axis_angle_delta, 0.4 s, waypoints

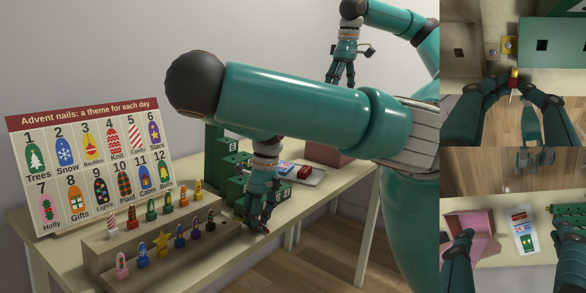R 393 -197 296, 0 0 -100, 0 100 0, 126, tips 0 -75 146, 12 74 147, -12 74 147. L 361 207 17, 1 1 -100, -2 -100 -1, 9, tips 0 14 146, 12 -13 147, -12 -12 147. Base. Camera -59 794 449, 66 -68 -32, -71 -70 4

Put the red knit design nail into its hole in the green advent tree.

right position: 0.0 0.0 0.0
left position: 0.0 0.0 -0.1; gripper: 0.0; thumb: 0.0 -0.8 -0.3; index: 0.0 0.6 -0.2; middle: 0.0 0.5 -0.2
